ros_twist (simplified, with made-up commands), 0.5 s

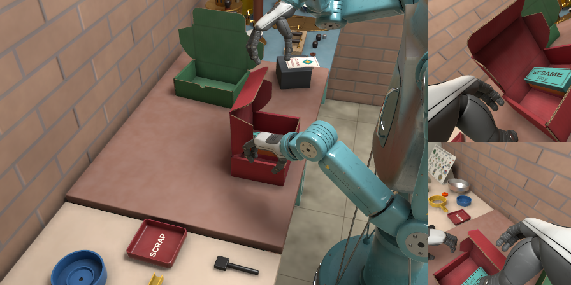R 437 -22 317, -18 30 -93, 94 32 -8, 60, tips 15 9 124, 21 84 126, 4 84 125. L 409 151 109, 19 -16 -97, -92 31 -23, 50, tips 15 -14 124, 21 -79 126, 4 -79 125. Base. Camera 235 942 849, 28 -72 -64, -94 -33 -5

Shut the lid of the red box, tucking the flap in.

right_twist: {linear: {x: 0.126, y: -0.011, z: -0.077}, angular: {x: 0.22, y: 0.36, z: -0.60}}
right_gripper: {position: 0.060}
right_thumb: {thumb_x: 0.000, thumb_y: 0.000, thumb_z: 0.000}
right_index: {index_x: 0.000, index_y: 0.000, index_z: 0.000}
right_middle: {middle_x: 0.000, middle_y: 0.000, middle_z: 0.000}
left_twist: {linear: {x: 0.003, y: -0.043, z: -0.011}, angular: {x: -0.39, y: 0.36, z: 0.46}}
left_gripper: {position: 0.050}
left_thumb: {thumb_x: 0.000, thumb_y: 0.000, thumb_z: 0.000}
left_index: {index_x: 0.000, index_y: 0.000, index_z: 0.000}
left_middle: {middle_x: 0.000, middle_y: 0.000, middle_z: 0.000}
cmd_vel: {linear: {x: 0.000, y: 0.000}, angular: {z: 0.000}}
